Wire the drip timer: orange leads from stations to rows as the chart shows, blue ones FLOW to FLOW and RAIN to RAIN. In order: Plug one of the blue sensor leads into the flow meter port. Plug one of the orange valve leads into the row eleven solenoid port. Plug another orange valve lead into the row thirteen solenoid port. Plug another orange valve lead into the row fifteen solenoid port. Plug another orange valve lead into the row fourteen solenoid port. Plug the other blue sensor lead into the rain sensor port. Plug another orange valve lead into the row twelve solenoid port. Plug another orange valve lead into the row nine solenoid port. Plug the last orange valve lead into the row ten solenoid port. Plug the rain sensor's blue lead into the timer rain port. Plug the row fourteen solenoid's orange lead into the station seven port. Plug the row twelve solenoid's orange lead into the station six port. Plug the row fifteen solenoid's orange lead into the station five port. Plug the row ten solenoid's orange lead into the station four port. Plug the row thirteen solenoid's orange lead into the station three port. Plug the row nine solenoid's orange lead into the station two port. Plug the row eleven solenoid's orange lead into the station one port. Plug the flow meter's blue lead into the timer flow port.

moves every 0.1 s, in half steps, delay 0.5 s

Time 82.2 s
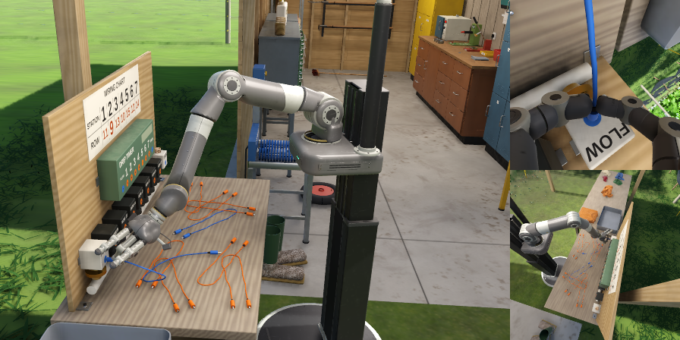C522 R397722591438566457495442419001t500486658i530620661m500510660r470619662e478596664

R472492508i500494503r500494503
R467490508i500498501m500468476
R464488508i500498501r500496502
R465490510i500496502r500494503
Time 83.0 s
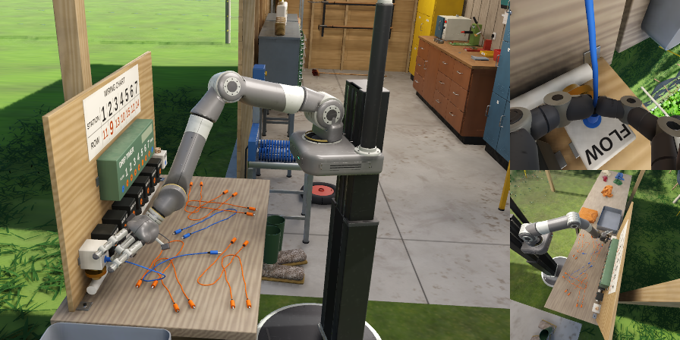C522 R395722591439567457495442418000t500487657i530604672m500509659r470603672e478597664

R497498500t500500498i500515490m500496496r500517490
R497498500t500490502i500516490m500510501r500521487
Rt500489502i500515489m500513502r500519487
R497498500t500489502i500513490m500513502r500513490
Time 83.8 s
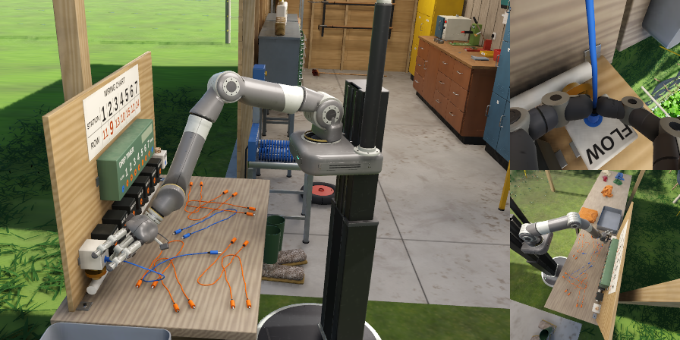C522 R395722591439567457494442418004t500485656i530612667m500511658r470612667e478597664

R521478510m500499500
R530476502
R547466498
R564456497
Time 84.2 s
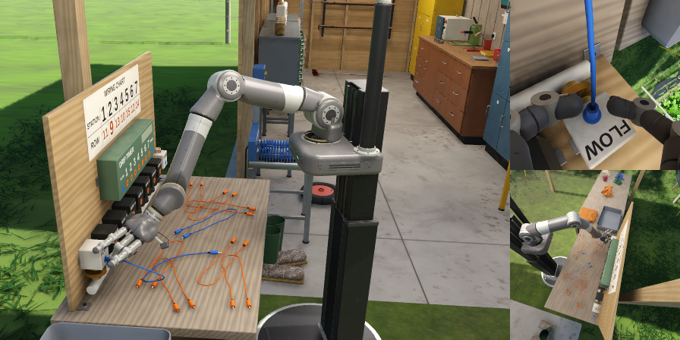C522 R395721591439567457495442418024t500475658i530620661m500523660r470624658e478596665

R571452498
R572456502501506498500
R576476519505520497500
R578498538510534498500e565456432
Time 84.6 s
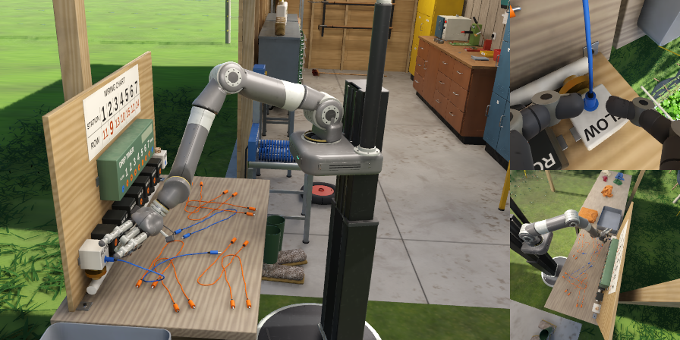C522 R400716593439567457495442418022t500476658i530625657m500521660r470624657e480589667

R575514551513544498500e565474422
R568524559514548496500e564486420
R565526562514550496500e560496425
R570528563515552495500e553504432
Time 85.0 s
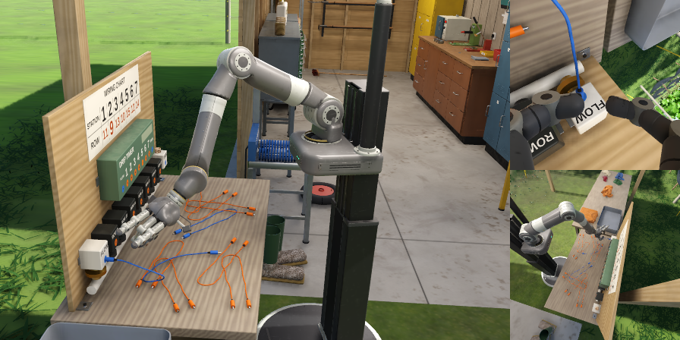C522 R415706593439567458493442419022t500477658i530625657m500521660r470624657e487576665

R570528563515552492500e541510443
R570528563514554491500e528514455
R568528562512554489500
R567528563512552489500
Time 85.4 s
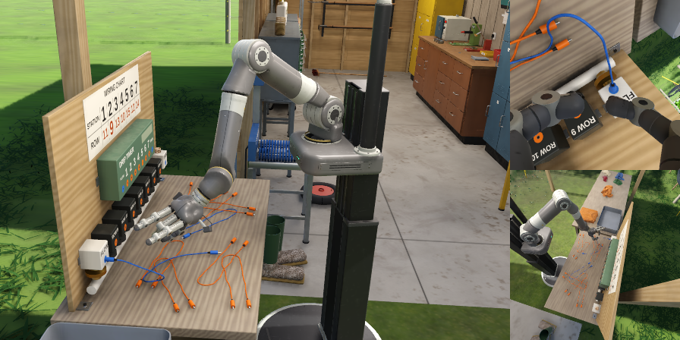C522 R431708604432571482468449420021t500477658i530625657m500521660r470624657e500569651

R567530563509552489500
R567530563508552488500
R567528563507552485500
R566528565507552485500
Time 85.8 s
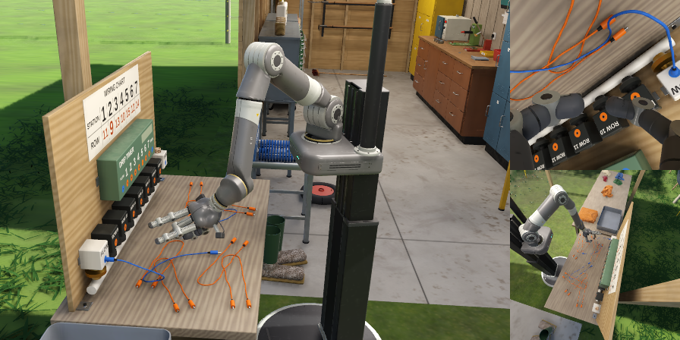C522 R448714620436575518434459437021t500477658i530625657m500521660r470624657e510570638

R564530566505552485500
R564528566502552486500
R564528566500552484500
R564528566500552484500
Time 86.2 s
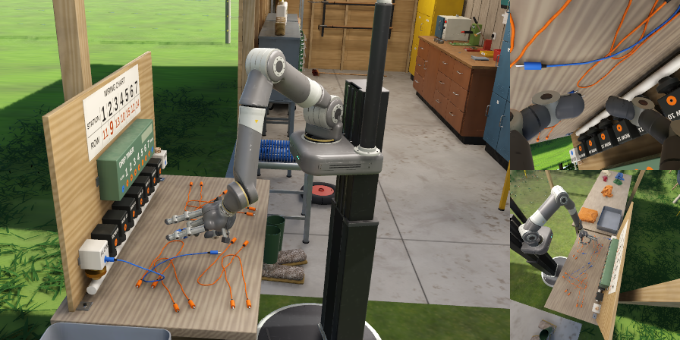C522 R463720635454577544412468465021t500477658i530625657m500521660r470624657e508574637

R560528562499548486500
R554526557498544487500
R541518544498534490500e452514559
R526512531498524493500e456514557
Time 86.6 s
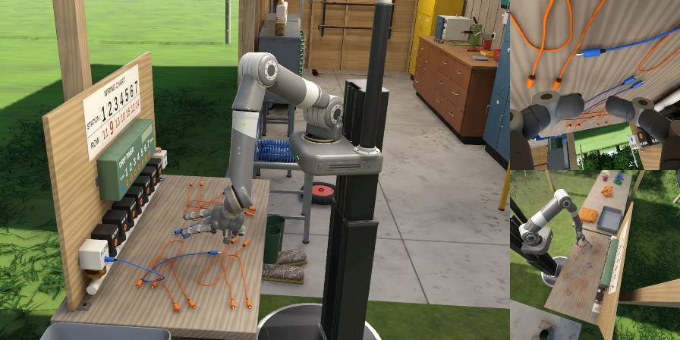C522 R478726649482579558402478500021t500477658i530625657m500521660r470624657e501578641

R512506516e476508534
hold
hold
R500500500
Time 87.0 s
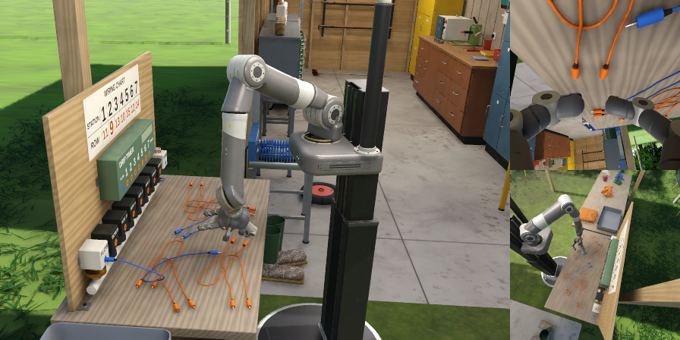C522 R490731661507580559406486530021t500477658i530625657m500521660r470624657e494580647

hold
hold
R503512505
R505526512
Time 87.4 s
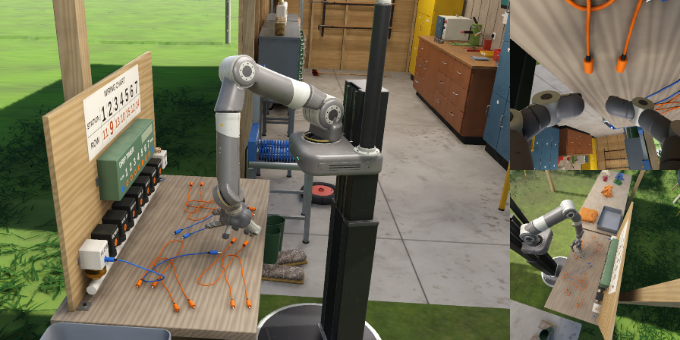C522 R493732665516581557409490540021t500477658i530625657m500521660r470624657e489582655

R507542519
R509552523
R508550518
R505544510
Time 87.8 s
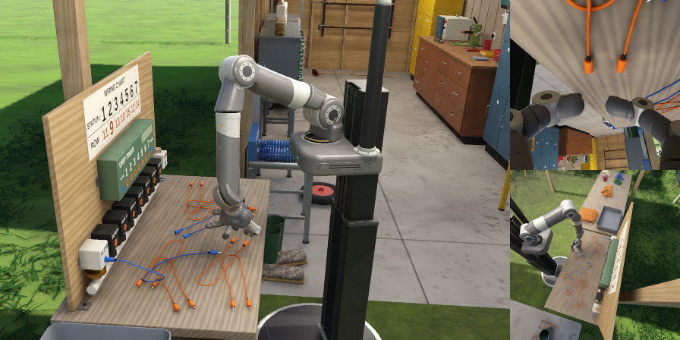C522 R494732665516580557409490540021t500477658i530625657m500521660r470624657e488583655

R503536505
R500528503
R500514500
hold
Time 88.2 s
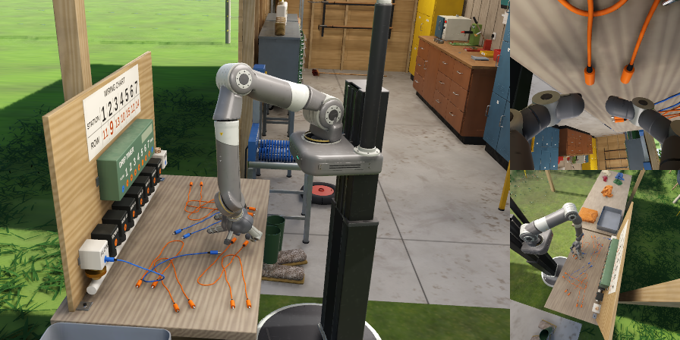C522 R495742670516580558409490540021t500477658i530625657m500521660r470624657e485592653

R500502500
hold
Rt500503500m500496500
Rm500495500
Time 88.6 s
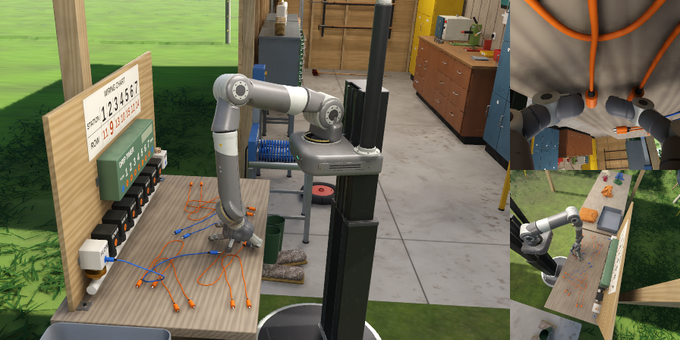C522 R496749671516580557409490540021t500477658i530625657m500521660r470624657e484597652

Rt500504500m500495500
Rm500495500
Rt500503501m500495500
Rt500503501m500495500
Rt500503500m500495500
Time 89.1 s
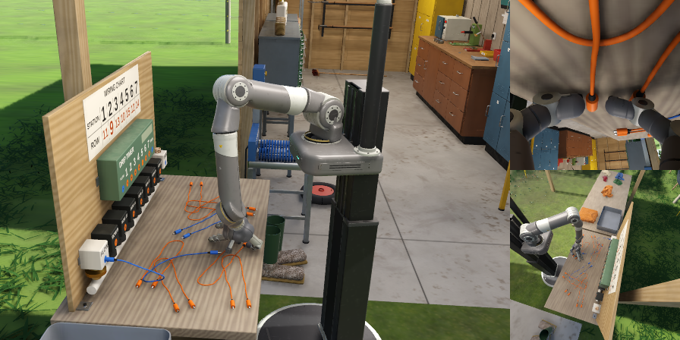C522 R496749671516580557409490540020t500478657i530625657m500521660r470624657e484597652

Rt500502498i500499501m500494496
Rt500510494i500495504m500482488r500497503
Rt500518488i500493506m500472478r500493506
Rt500520486i500493506m500469475r500492507
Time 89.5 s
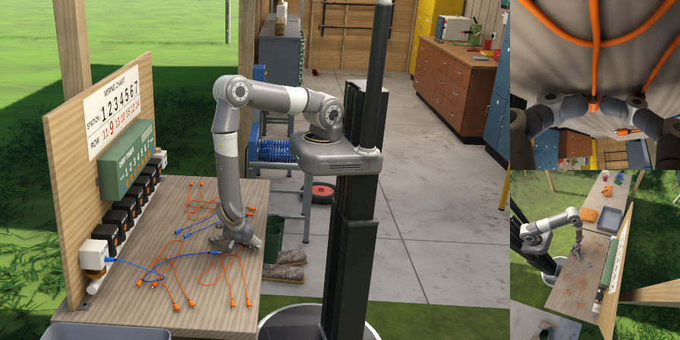C522 R496749670516581557409490540009t500481658i530625657m500514660r470624657e484597652

Rt500522486i500492506m500467475r500492506
R500498500r500492506
R500484500i500492506m500467474r500492506
R501466498500498497500i500492506r500492505
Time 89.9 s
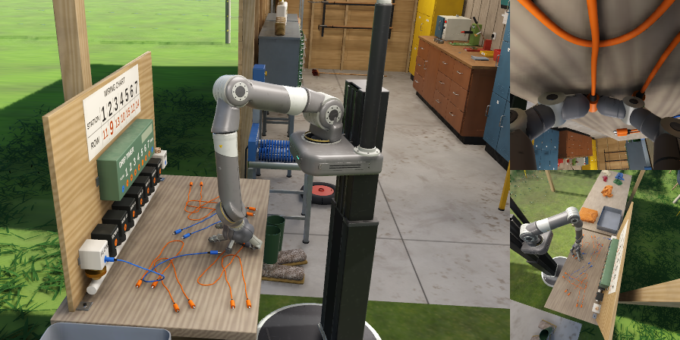C522 R496750671516581557409490540007t500482657i530623658m500512660r470624658e484597652

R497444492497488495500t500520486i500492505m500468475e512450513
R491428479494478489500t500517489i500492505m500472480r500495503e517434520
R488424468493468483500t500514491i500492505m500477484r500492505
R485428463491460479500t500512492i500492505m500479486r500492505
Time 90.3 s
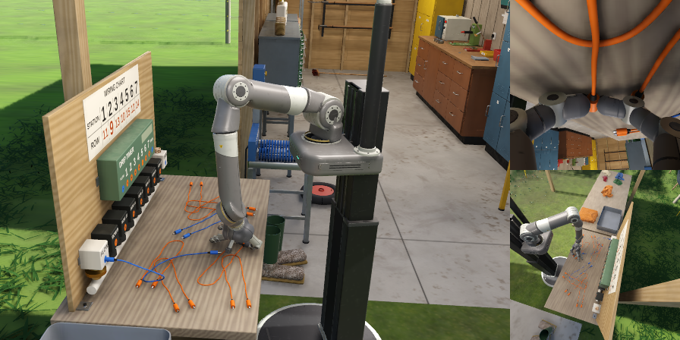C522 R496749670515581557409489540006t500483658i530617663m500512661r470613667e484596652

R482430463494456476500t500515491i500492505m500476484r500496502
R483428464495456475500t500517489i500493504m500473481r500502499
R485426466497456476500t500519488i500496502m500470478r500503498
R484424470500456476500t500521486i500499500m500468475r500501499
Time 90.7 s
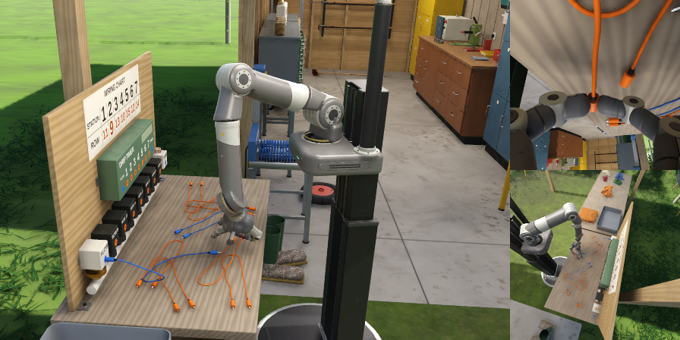C522 R494736667513582556404495529006t500483658i530607670m500512661r470605672e488583656

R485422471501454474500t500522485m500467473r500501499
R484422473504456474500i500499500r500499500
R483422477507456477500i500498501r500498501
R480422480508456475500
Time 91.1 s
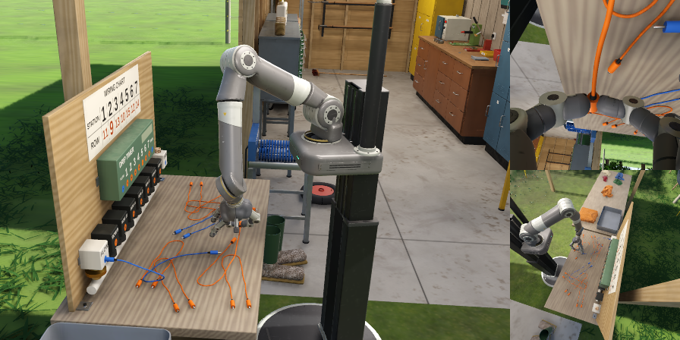C522 R491720659509583555401513496006t500483658i530598675m500512661r470601674e490572664

R477420480511456475500i500498501r500497501
R475418483514456478500
R476418485516456479500
R479418487517456480500r500497501
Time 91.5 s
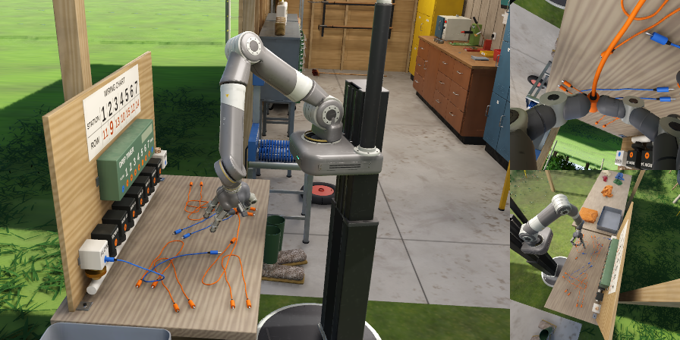C522 R488705654505582557410528467006t500483658i530597675m500512661r470601674e493566668

R478416492519456482500
R478416494520456483500
R480416496522454484500
R480416499523454488500
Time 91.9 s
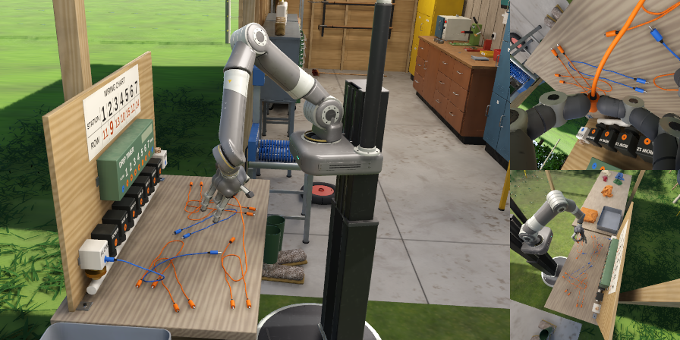C522 R483687650498577563432545442006t500483658i530595676m500512661r470597675e498560670

R480416501525456490500
R482416503526456491500
R481416507526456494500
R484414510525456498500
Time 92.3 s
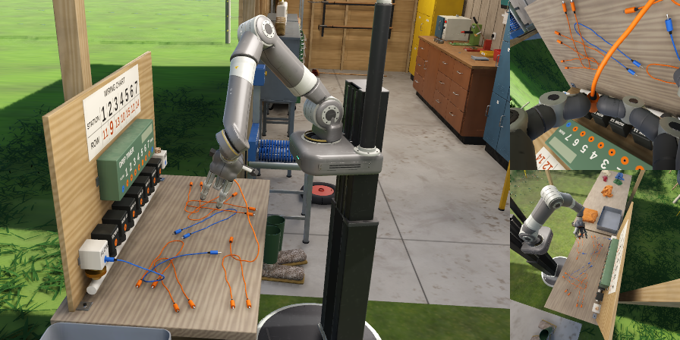C522 R477666648484569570465563430006t500483658i530595677m500512661r470595676e505552671

R484412512526456501500
R484408515526460501500
R486396519519472503500
R489390522510484504500
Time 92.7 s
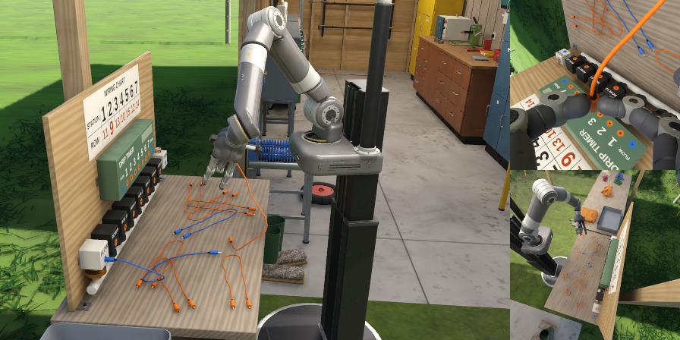C522 R473650648467560573491575434006t500483658i530595677m500512661r470595676e511547673

R496412520e569470539
R497438516e526488534
R494454513e498498536
R494454513e491500537
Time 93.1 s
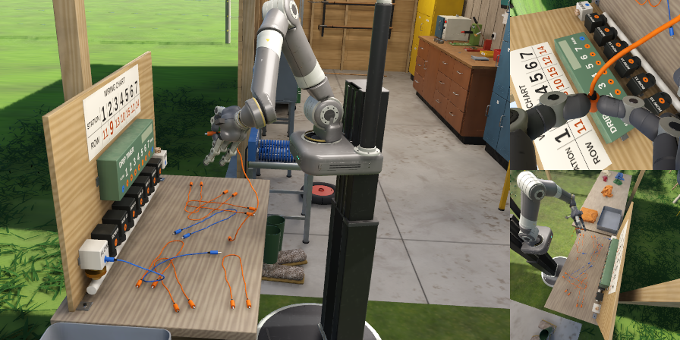C522 R468627650442546567513587452006t500483658i530595677m500512661r470595676e528535683

R498454514e490502536
R497458521e493502539
R494466532503500500500e493502544
R494468537e491506550
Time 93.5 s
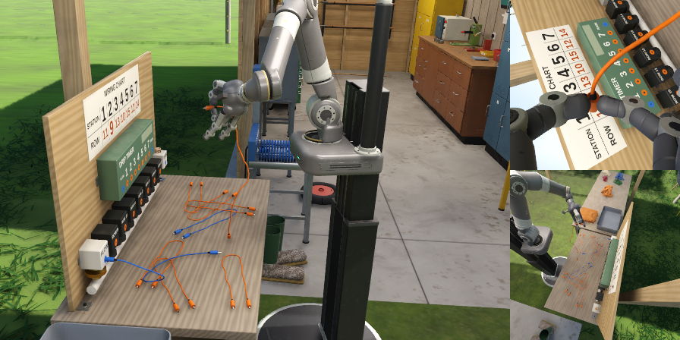C522 R467611654438544565514588454006t500483658i530595677m500512661r470595676e538531690

R496466539e485510554
R495470543e479514558
R489486565e473522577
R486504589e478528595
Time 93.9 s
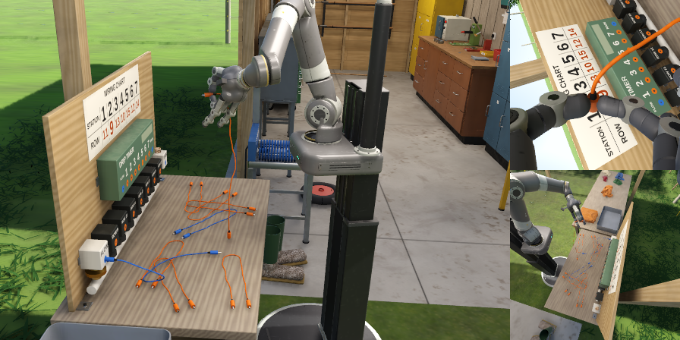C522 R466601657438544565514588454006t500483658i530595677m500512661r470595676e536531699

R487522595500502500500
R490538582
R494542556500502500500
R495534533497502500500
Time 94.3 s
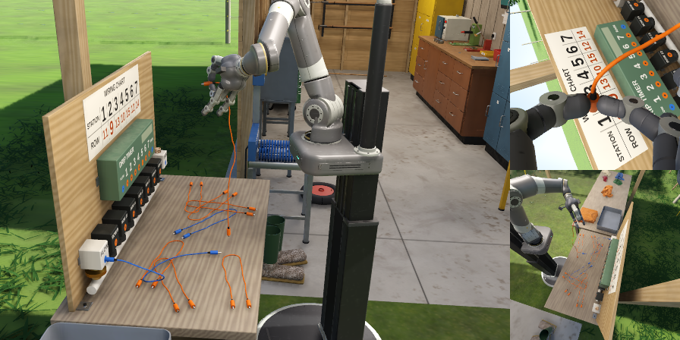C522 R465594666438543565514588455006t500483658i530595677m500512661r470595676e533533712

R497520519
R499508507t500518488i500498501m500470478r500498501
Rt500515490i500495502m500475482r500493503
Rt500512492i500495502m500480486r500492503
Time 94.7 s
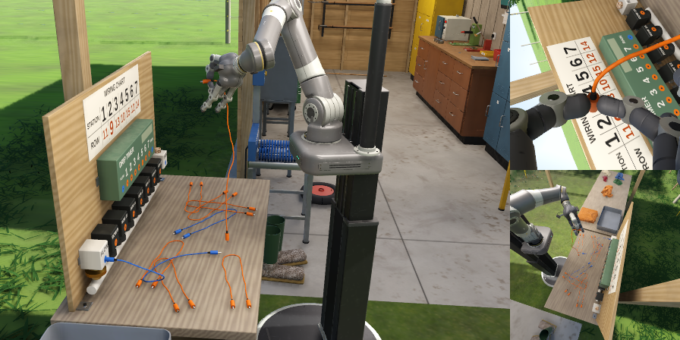C522 R462598685438544565514588454006t500483658i530595677m500512661r470595676e528541732

Rt500510494i500497501m500483489r500497501
Ri500500499r500502499
Ri500502499r500505498
Ri500504498
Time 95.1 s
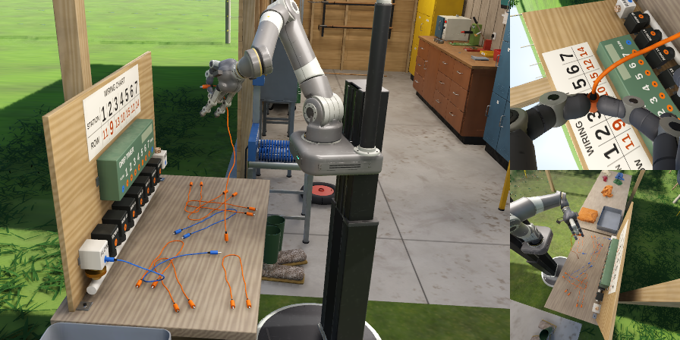C522 R462603690438545565513587453006t500483658i530594677m500512661r470594677e527543737

hold
R502510501497500497500
R500526503491500498500
R497548503483502496500i500501500r500502499
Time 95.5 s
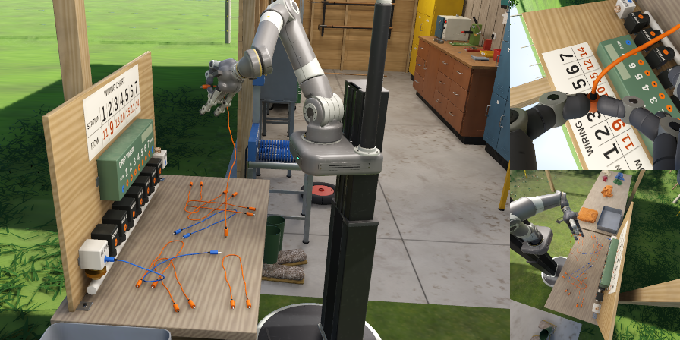C522 R462603690439545565514587453006t500483658i530590678m500512661r470590678e527543736

R495574503473502495500t500511493m500481488e455548543
R490596502464504495500e442572558
R487616499458504493500t500514491m500478485e435594568
R488622492456504493500t500516490m500475482e437610573
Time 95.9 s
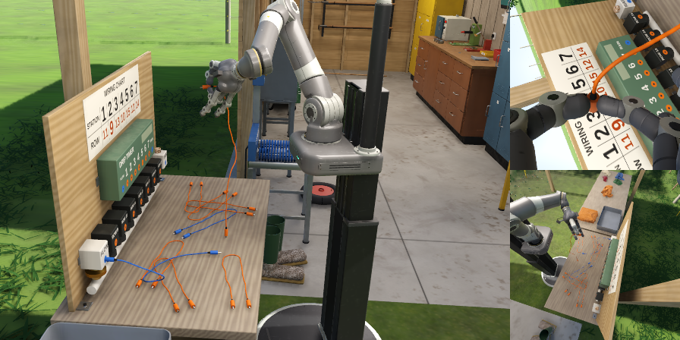C522 R462604690439546564514586451006t500483658i530594676m500512661r470593677e526545738

R489618488454504495500t500518488m500472479e451610569
R488616484453506496500t500521485m500468474e475596563
R483618480452506498500t500522485m500467473e494576556
R476622476452506498500e505566552
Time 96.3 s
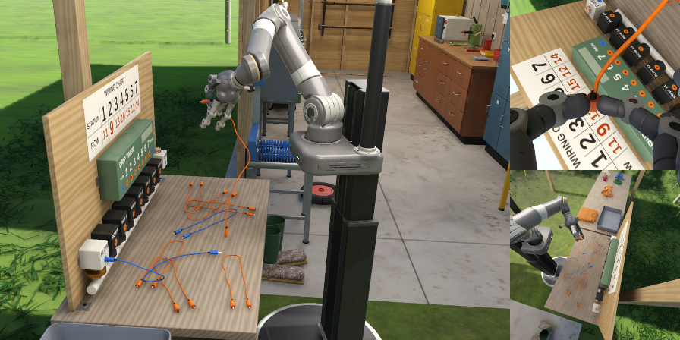C522 R461619690442559556515576436006t500483658i530595676m500512661r470594676e518553745

R470620474450506499500e511562549
R465618470449506501500e512560545
R459616467448506502500e510556538
R452616467446508504500e505560534
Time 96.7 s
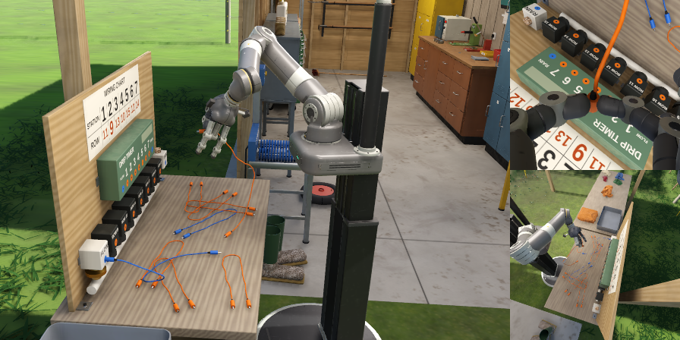C522 R458646687447577536514550414006t500483658i530595676m500512661r470594676e507575759

R447612470448508505500e499566526
R443610471448508505500e496576523
R434608475449510506500e491586519
R428602480451510508500e493598515
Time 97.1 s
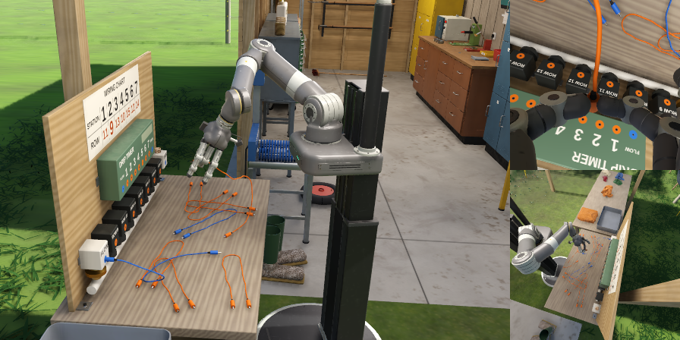C522 R451676679449586506508511401006t500483658i530595676m500512661r470594676e507590768

R427594487457510507500e495600512
R430578495465508507500e496590505
R432552502474506506500e493564499
R437528506485504505500
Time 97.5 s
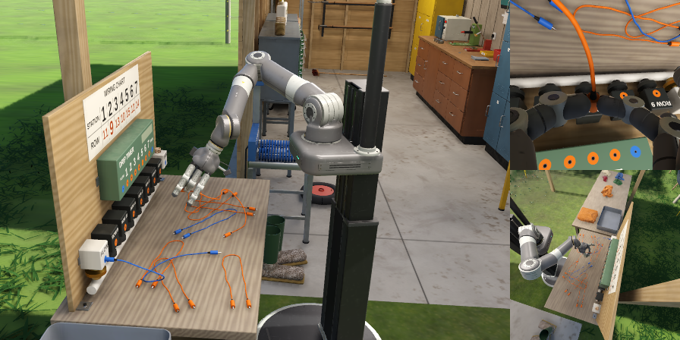C522 R438701671446581478500474404006t500483658i530595676m500512661r470594676e505606772

R447510507
R462502504499500502500e489504491
R480498504t500521485m500467474
Rt500518488i500497501m500471479r500497502
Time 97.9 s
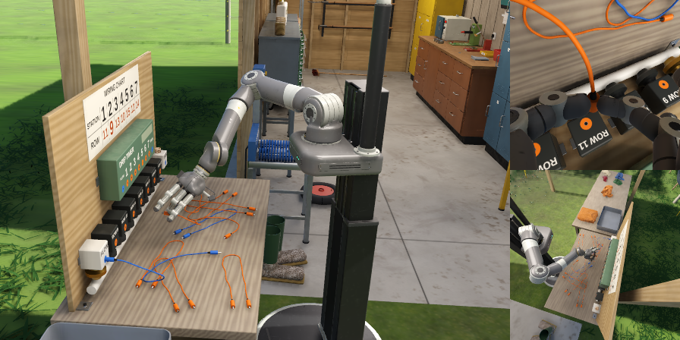C522 R425718668441570461496449414006t500483658i530595676m500512661r470594676e503621772

Rt500515490i500494502m500476483r500493503
Rt500511492i500494502m500481487
Rt500510493i500498501m500483489r500498501
Ri500502499r500503499
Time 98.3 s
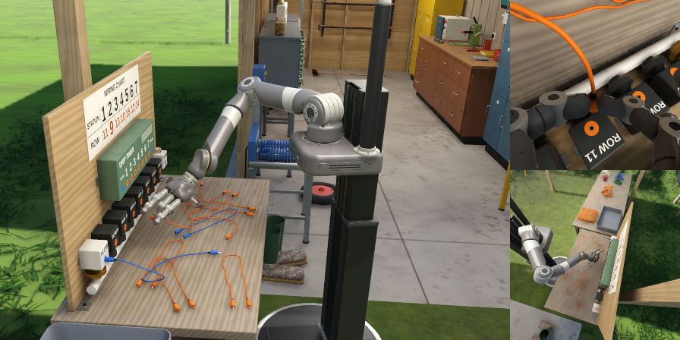C522 R413723668439567457495443418006t500483658i530595676m500512661r470594676e500626770

hold
Ri500504499r500504498
hold
hold
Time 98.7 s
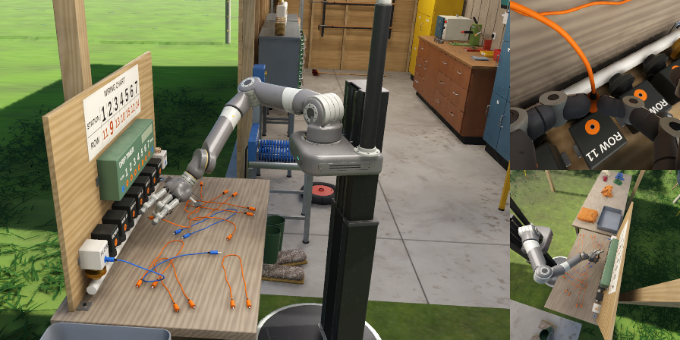C522 R413722669439566457495443418006t500483658i530590678m500512661r470589679e500626770

R486494504500498494500
R472488508499498492500
R462486510499498489500t500511493i500500499m500481488r500501500
R462488510499496489500m500483489
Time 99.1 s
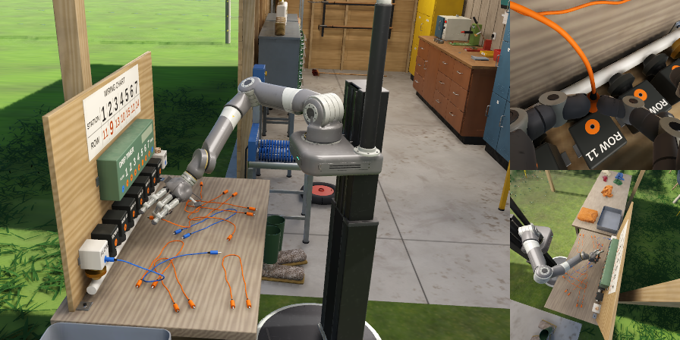C522 R413722669439566457495443418006t500483658i530593677m500512661r470592677e500626770

R465490507t500513492i500501499m500479486
R470494504t500510494i500501500m500483489r500499500
R485498503
R494498500
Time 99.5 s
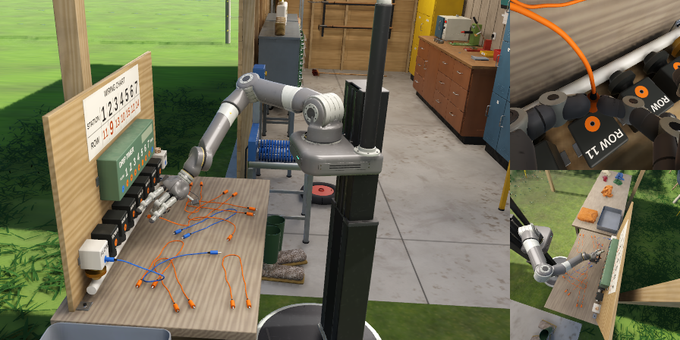C522 R410721669441568456494443418006t500483658i530594677m500512661r470594677e498620768

Rr500501500
hold
hold
R497500500
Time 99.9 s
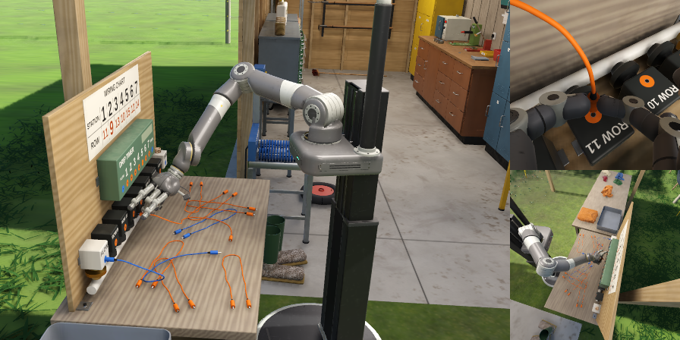C522 R403719671445571455493442419006t500483658i530594676m500512661r470594677e492609760

R493500502501500498500
R489500501
R487500499
R492500501
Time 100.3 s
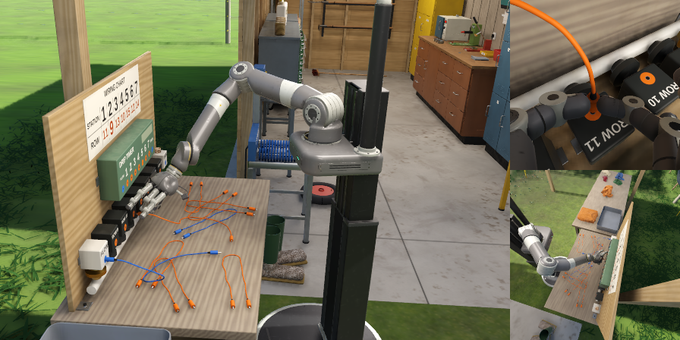C522 R402719671445571455493443418006t500483658i530595676m500512661r470595676e491608759

R496500502
R496500502t500512493m500481488
Rt500514491m500478485
R493500502t500516490m500475482
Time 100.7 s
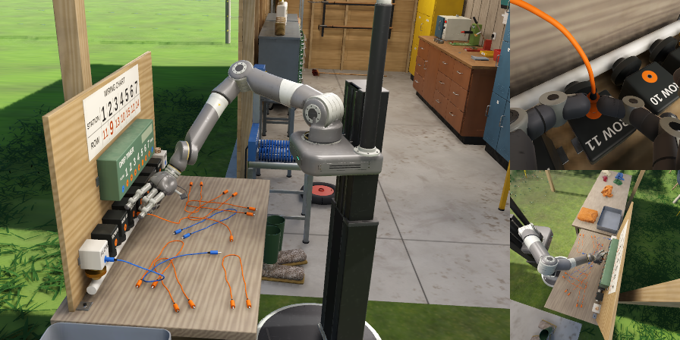C522 R401719671446571455493443418006t500483658i530595676m500512661r470595676e490607757

Rt500518488m500472479
R492500501t500520486m500469476
R490500502t500522485m500466473
hold
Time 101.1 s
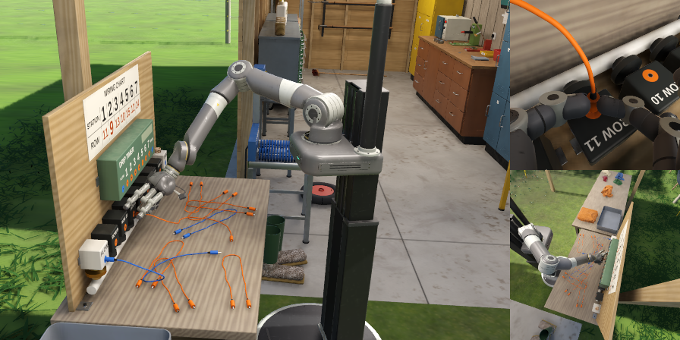C522 R400719671446571455493443418006t500483658i530595677m500512661r470595677e490606756

hold
R496500502t500512493m500481488
R497500500500500500500t500500499m500499500
Rt500498500m500501500
